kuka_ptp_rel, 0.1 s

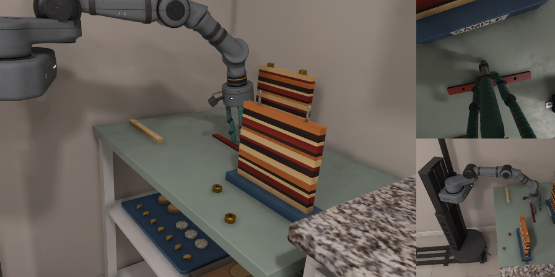R joints -41 33 81 47 -10 48 -55, 721 190 20, 18 6 -98, 74 -67 10, 43. Torso joints 839. Base. Camera 312 -924 442, 24 91 -34, 97 -23 5

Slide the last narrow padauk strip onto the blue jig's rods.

PTP_REL {A1 -0.99, A2 1.24, A3 -1.45, A4 1.61, A5 0.12, A6 -0.21, A7 -0.23}
